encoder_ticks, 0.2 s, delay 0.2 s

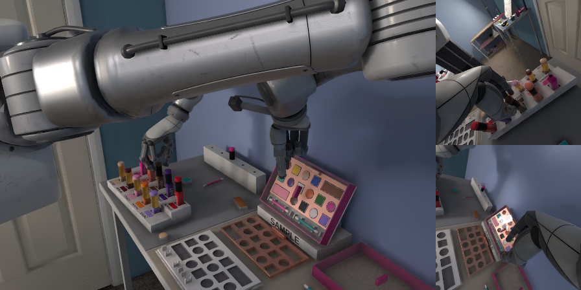R joints 86 86 -93 122 -110 41 -137, 524 -260 250, 0 0 -100, 92 39 -1, 14, tips 15 30 134, 16 72 136, 7 47 80, -11 43 71. L joints 73 42 -89 77 -72 98 33, 518 179 118, 0 1 -100, 97 -23 0, 25, tips 15 -30 134, 26 -72 136, 7 -71 135, -11 -44 71. Torso joints 792. Camera -79 -683 614, 64 66 -39, 71 -71 -3
3021,3032,990,3438,795,2509,488,14,15,30,134,16,72,136,7,47,80,-11,43,71,2879,2531,1032,2925,1233,3158,2428,25,15,-30,134,26,-72,136,7,-71,135,-11,-44,71,792

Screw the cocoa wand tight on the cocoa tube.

3021,3032,989,3437,797,2508,486,13,15,29,134,16,71,136,7,47,80,-11,43,71,2841,2578,1060,2926,1317,3073,2601,25,16,-30,134,26,-72,136,7,-72,135,-11,-44,71,791
